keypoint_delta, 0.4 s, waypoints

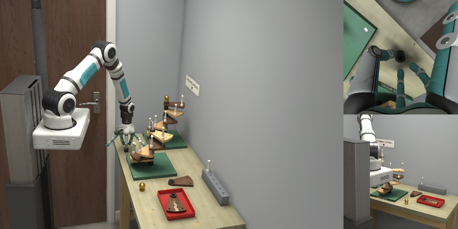R -212 989 1870, 0 100 0, -9 0 100, 43, tips 0 -29 146, 113 -37 129, 17 24 146, -18 24 146, -113 -37 129. Base. Camera 1017, 3 38 92, 100 -7 0

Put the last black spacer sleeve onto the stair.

R500530498501501496500501505t500500500i500500500m500500500r500500500l500500500 B500500500
